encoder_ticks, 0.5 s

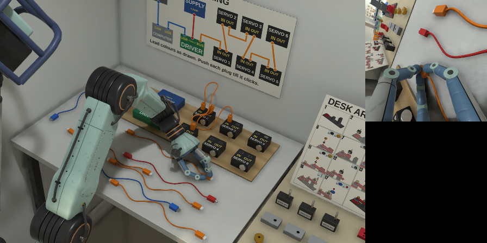R joints -5 19 107 -57 71 -44, 438 -158 5, -10 -79 -60, 4 60 -80, 16, tips 0 -21 145, 12 -6 142, -12 -8 142. Torso joints 56. Base. Camera -564 -673 1152, 66 40 -64, 56 -83 5
1990,2260,3264,1395,2852,1542,16,0,-21,145,12,-6,142,-12,-8,142,56,0,0,2048

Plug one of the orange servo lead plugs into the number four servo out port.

1989,2230,3254,1407,2876,1505,23,0,-18,145,-18,-8,122,18,-8,123,56,0,0,2048
